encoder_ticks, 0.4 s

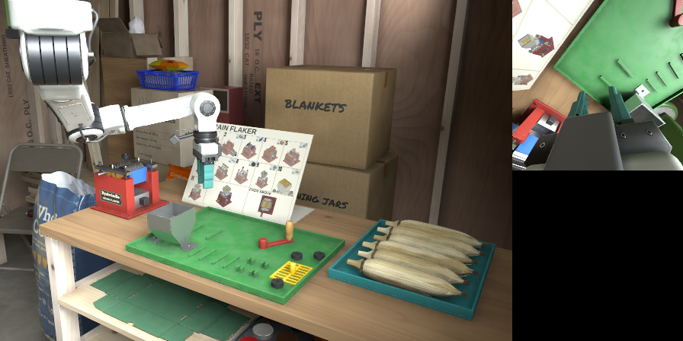R joints -52 59 82 96 -60 -100 -4, 789 0 142, 0 1 -100, -57 -82 0, 41. Torso joints 554. Base. Camera -237 -798 544, 82 50 -27, 52 -85 2
1454,2721,2984,3144,1369,908,1998,41,554,0,0,2048

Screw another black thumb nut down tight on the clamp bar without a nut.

1589,2658,2960,3143,1432,892,1719,41,554,0,0,2048
